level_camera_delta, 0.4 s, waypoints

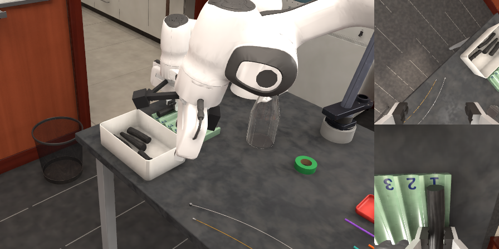R -3 648 1114, 1 100 1, -67 0 74, 19. L 15 440 632, -23 97 10, 0 -10 99, 80. Camera 690, 3 54 84, 100 -6 0

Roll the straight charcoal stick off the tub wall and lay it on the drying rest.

R500506500500500500490 L500500500
